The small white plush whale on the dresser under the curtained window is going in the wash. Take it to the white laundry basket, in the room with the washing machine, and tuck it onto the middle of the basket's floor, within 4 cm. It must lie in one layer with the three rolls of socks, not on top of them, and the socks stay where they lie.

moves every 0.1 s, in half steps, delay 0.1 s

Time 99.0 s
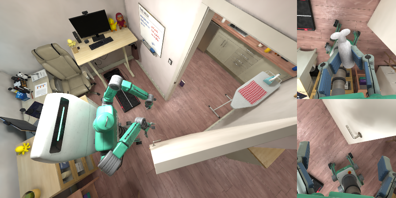C567 R514753279541588477452500412116e452669225 L508774344494600492575499434015e441674364

B560538508
B557537508
B554535507
B550532507
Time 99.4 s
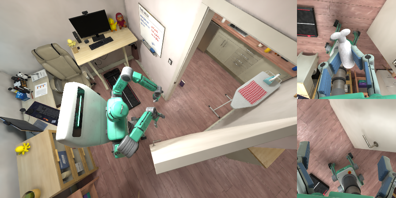C567 R536753301542588478454499411116e475669246 L529774367494599492577499436015e461674384

B546529506
B540526506
B534522505
B527517504
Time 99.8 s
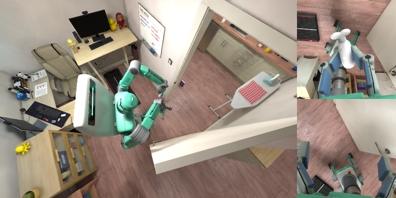C567 R552753317542588478455499410116e491669261 L543775383494599492578499437015e475674399

B519512502
B511507501
B505503500
B504500500
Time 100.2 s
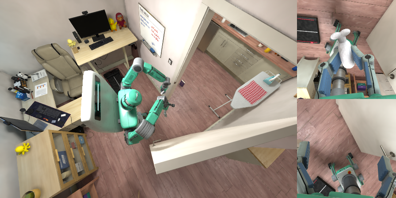C567 R556753322542588478456499410116e496669265 L547774388494599492578499437015e479674403

B509500500
B516500500
B522501499
B528501499
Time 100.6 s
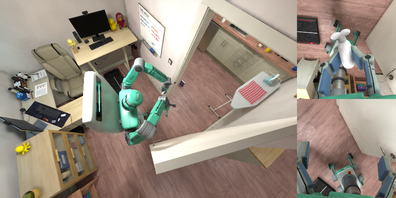C567 R562753323542588479456500410116e502669267 L553774388494600492578499437015e485674405

B534501499
B540501499
B544501498
B549501498
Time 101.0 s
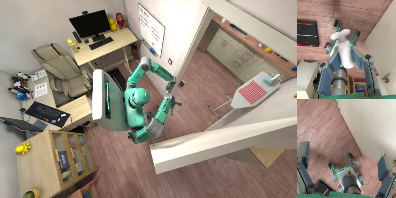C567 R577753326542588478455499410116e517669270 L569774392494600492578499437015e501674409

B554501498
B559501498
B562501498
B565501498
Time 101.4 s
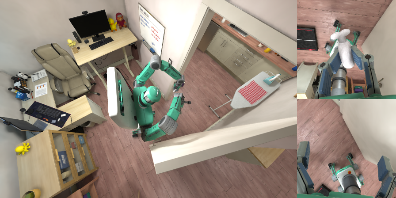C567 R601753331542588478455499411116e541669275 L593774396494600492577499436015e525674413

B569502498
B571502498
B573502498
B574501498
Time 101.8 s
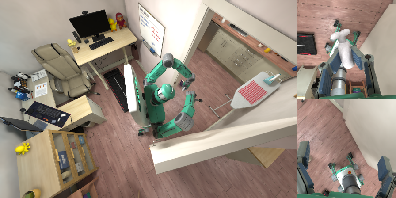C567 R630753336542588478454499411116e570669281 L623774402494600492577499436015e555674419

B575501497
B576501497
B576502498
B576502498
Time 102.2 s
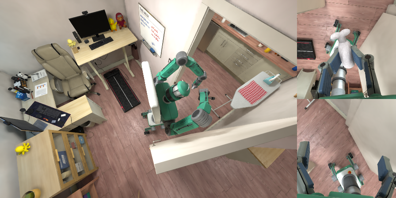C567 R666753342542588478454499411116e600669287 L658774408494600492576499435015e587674425

B575502497
B573502497
B571502498
B569501498
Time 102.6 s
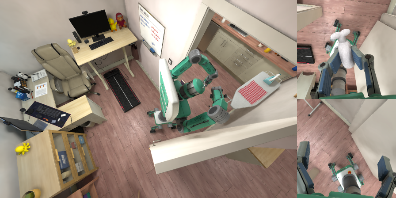C567 R692753347542588477453499412116e630669293 L685774413494599492576499435015e618674431

B566501498
B563501498
B558501498
B554501498
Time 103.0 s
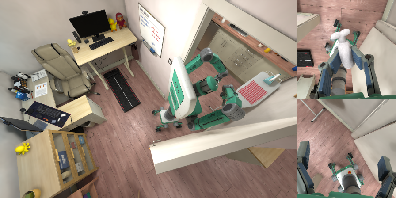C567 R719753352541588477453499412116e656669297 L712774417494599492575499434015e645674436

B550501498
B545501499
B539501499
B534501499
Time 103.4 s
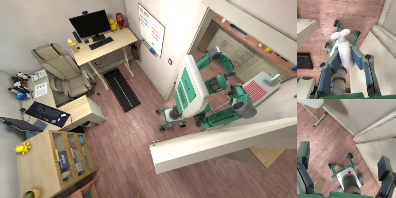C567 R738753355541588477452499412116e675669301 L731774420494599492575499434015e664674439

B528501499
B523501499
B516500499
B510500500
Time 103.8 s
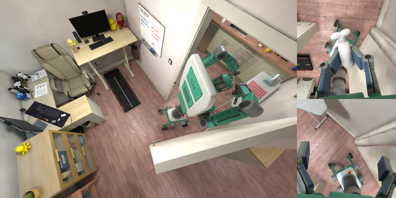C567 R748753356541588477452499412116e685669302 L741774422494599492575499434015e674674441

B504500501
B505501503
B510501507
B518502513
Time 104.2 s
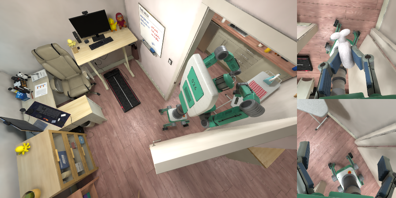C567 R749752357542588477453500412116e688669304 L743774423494600492576499435015e676674442

B525503518
B533504524
B540505529
B546506533
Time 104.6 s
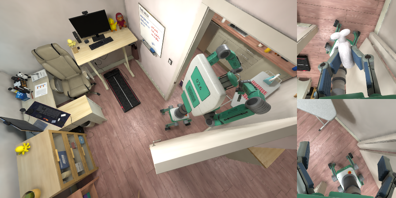C567 R763753369543588480459500409116e705669311 L752774434495600492580499440015e684674449

B552507537
B557508541
B561509545
B565509548
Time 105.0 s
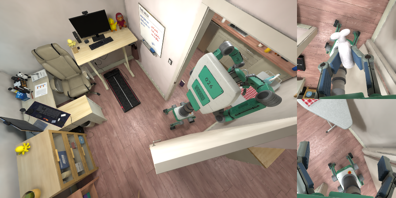C567 R784753391545588485470500405116e733669327 L765774454496600491586499450015e695674461

B569510550
B571511552
B572511553
B574511554
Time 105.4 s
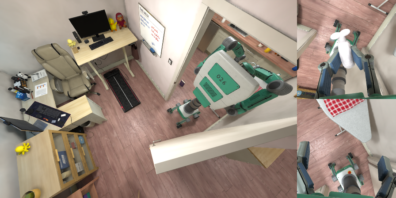C567 R806753423547588492485500401116e765669352 L778774483497600491593499463015e708674479

B574511554
B572511553
B571511552
B569510550
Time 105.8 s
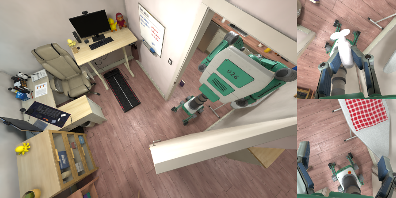C567 R824753459547588500500499400116e794669382 L787774514498600490598499478015e718674499

B565509547
B561509545
B556508541
B551507538
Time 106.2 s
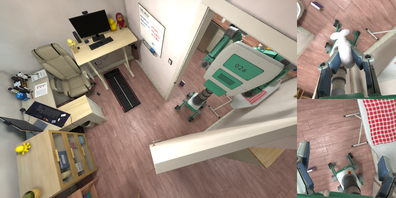C567 R834753492547588506513499401116e815669412 L790774541500599490600499491015e724674517

B545506533
B539505529
B533504524
B526503518
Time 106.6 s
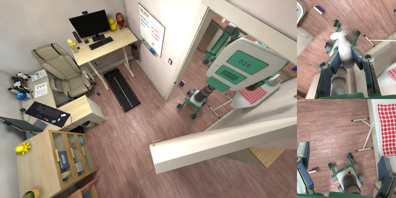C567 R838753514546588510522499402116e827669432 L790774559501599490600499500015e727674529

B518502513
B510501508
hold
hold
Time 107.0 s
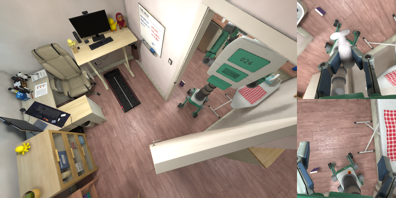C567 R839753521546588511525499403116e830669439 L790774565501599490600499503015e727674533

hold
hold
hold
hold
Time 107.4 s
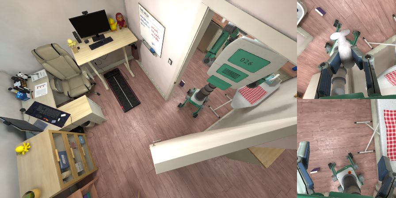C567 R839753520546588511525499403116e830669439 L790774564501600490600499503015e728674533

hold
hold
B505500501
B514501504
B527502508
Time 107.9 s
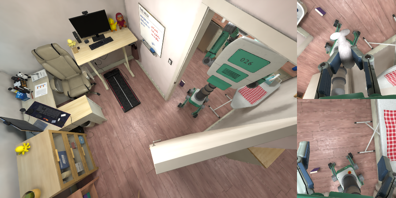C567 R840752522546588512525500403116e831669441 L790774566501600490600499503015e729674535

B539503512
B549503515
B557504517
B563505518
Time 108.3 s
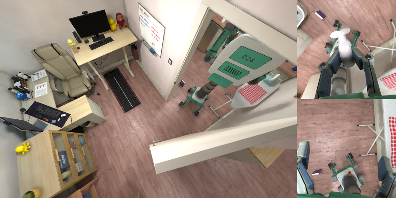C567 R847753539546588513528500404116e843669461 L796774581501600490600499507015e736674550

B566505520
B567505520
B565505520
B561505518
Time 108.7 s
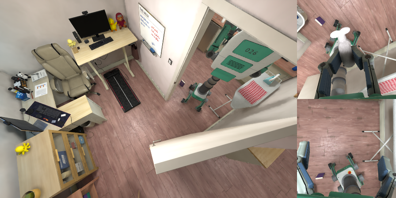C567 R857753568545588516534499406116e857669489 L803774607502599490599499512015e745674572

B556504517
B548503514
B537503511
B525502508
